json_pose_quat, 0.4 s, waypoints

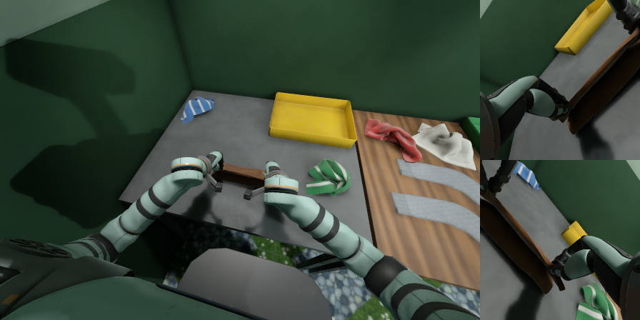R 433 11 854, 18 3 -98, 97 14 19, 0, tips 14 32 105, 18 42 105, 4 36 104. L 434 190 852, 18 -2 -98, -98 9 -18, 0, tips 11 -36 104, 19 -41 105, 3 -42 106. Base. Head 14 49. Camera 120 20 1381, 56 16 -81, 25 -97 -2
{"right": {"position": [0.433, 0.011, 0.854], "rotation": [0.061, 0.653, 0.751, 0.071], "gripper": 0.000, "thumb": [0.014, 0.032, 0.105], "index": [0.018, 0.042, 0.105], "middle": [0.004, 0.036, 0.104]}, "left": {"position": [0.434, 0.190, 0.852], "rotation": [0.061, -0.671, 0.736, -0.070], "gripper": 0.000, "thumb": [0.011, -0.036, 0.104], "index": [0.019, -0.041, 0.105], "middle": [0.003, -0.042, 0.106]}, "base": [0.000, 0.000, 0.000], "head": [0.250, 0.848]}

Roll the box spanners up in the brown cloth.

{"right": {"position": [0.416, 0.010, 0.837], "rotation": [0.072, 0.652, 0.750, 0.082], "thumb": [0.017, 0.066, 0.085], "index": [0.015, 0.018, 0.092], "middle": [0.005, 0.027, 0.098]}, "left": {"position": [0.416, 0.191, 0.837], "rotation": [0.070, -0.670, 0.735, -0.080], "thumb": [0.017, -0.069, 0.085], "index": [0.014, -0.017, 0.091], "middle": [0.004, -0.029, 0.098]}, "head": [0.248, 0.848]}
